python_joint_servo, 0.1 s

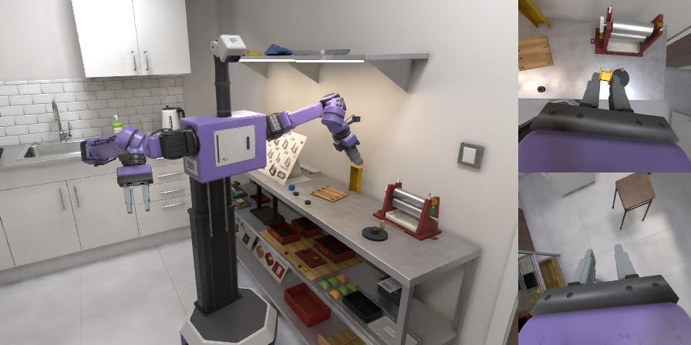R joints 98 128 102 141 55 90 8, 347 -481 283, 54 -20 -82, -35 -94 0, 37. L joints 127 58 65 115 31 136 71, 478 337 299, 16 52 -84, 96 -29 0, 21. Torso joints 821. Base. Camera 1250 -721 691, -75 57 -33, 60 80 -2
right.servo_j([1.704, 2.229, 1.783, 2.467, 0.959, 1.579, 0.146])
right.gripper.move(0.037)
left.servo_j([2.220, 1.007, 1.126, 2.006, 0.544, 2.376, 1.233])
left.gripper.move(0.021)
torso.move(0.821)
base.move(0.000, 0.000, 0.000)

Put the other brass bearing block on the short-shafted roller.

right.servo_j([1.704, 2.229, 1.784, 2.468, 0.958, 1.580, 0.147])
left.servo_j([2.174, 1.142, 1.076, 1.917, 0.501, 2.236, 1.180])
left.gripper.move(0.000)
